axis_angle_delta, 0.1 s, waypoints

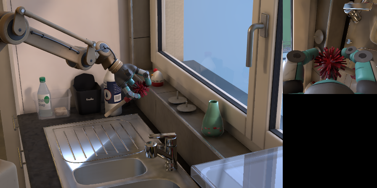R 755 -317 276, 27 -68 -68, -18 66 -73, 57, tips 0 -38 119, 35 20 119, -33 19 119. Camera -822 -1145 907, 83 44 -35, 46 -89 -3

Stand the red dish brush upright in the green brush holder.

position: -0.8 -2.8 4.1; rotation: -0.86 -0.35 -0.39 10.3; gripper: 4.3; thumb: 0.0 1.1 -0.4; index: -1.5 -0.8 -0.6; middle: 1.5 -0.9 -0.8
